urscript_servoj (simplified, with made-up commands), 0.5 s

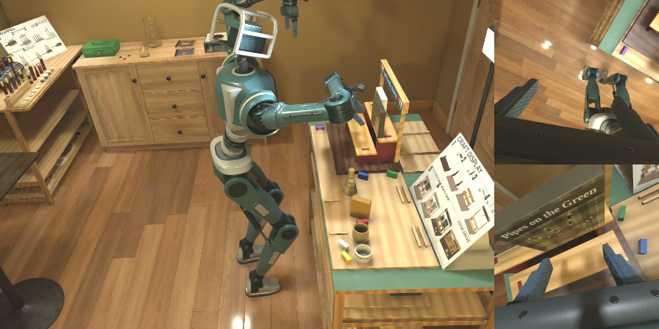R joints 113 43 -106 123 -112 83 108, 480 -175 1046, 57 -15 -81, -42 -90 -13, 76. L joints -2 132 32 96 138 -107 27, 332 334 1273, 0 0 -100, 0 -100 0, 110. Torso joints 391. Base. Camera -252 -1645 2014, 12 80 -59, 97 -21 -9
right: servoj([1.9791, 0.7541, -1.8586, 2.1455, -1.9598, 1.4520, 1.8936])
right: rq_move(80)
left: servoj([-0.0323, 2.3082, 0.5574, 1.6835, 2.4035, -1.8600, 0.4738])
left: rq_move(0)
set_torso([0.391])
set_base([0.000, 0.000, 0.0000])

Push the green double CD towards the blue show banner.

right: servoj([1.8891, 0.7057, -1.9950, 2.1090, -2.2179, 1.3556, 1.7925])
left: servoj([-0.0325, 2.3098, 0.5581, 1.6818, 2.4042, -1.8612, 0.4733])
set_base([0.000, 0.000, -0.0004])
